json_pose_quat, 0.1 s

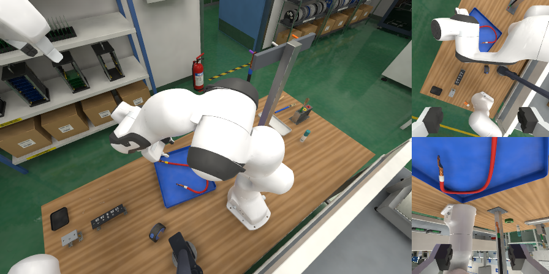R 388 -150 973, -42 -44 -80, 73 -69 0, 60. L 336 39 1505, -1 -31 -95, -88 -46 15, 80. Camera -97 -41 1666, 51 -33 -79, -55 -84 0
{"right": {"position": [0.388, -0.150, 0.973], "rotation": [0.125, 0.870, 0.376, -0.293], "gripper": 0.060}, "left": {"position": [0.336, 0.039, 1.505], "rotation": [0.135, 0.850, -0.504, 0.077], "gripper": 0.080}}

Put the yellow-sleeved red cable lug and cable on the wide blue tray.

{"done": true}
